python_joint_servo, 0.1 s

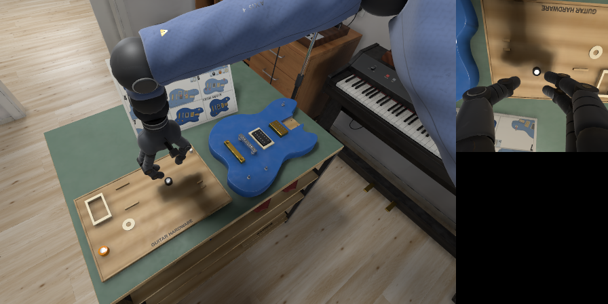R joints 113 13 -114 100 -69 19 77, 736 51 105, 0 -1 -100, -15 99 -1, 44, tips 0 -34 176, 15 33 178, -15 32 178. Torso joints 638. Base. Camera 328 86 699, 51 -30 -81, -44 -90 5
arm.servo_j([1.979, 0.232, -1.987, 1.752, -1.197, 0.332, 1.348])
arm.gripper.move(0.044)
arm.move_thumb(0.000, -0.034, 0.176)
arm.move_index(0.015, 0.033, 0.178)
arm.move_middle(-0.015, 0.032, 0.178)
torso.move(0.638)
base.move(0.000, 0.000, 0.000)

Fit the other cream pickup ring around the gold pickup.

arm.servo_j([1.957, 0.136, -1.964, 1.687, -1.193, 0.336, 1.389])
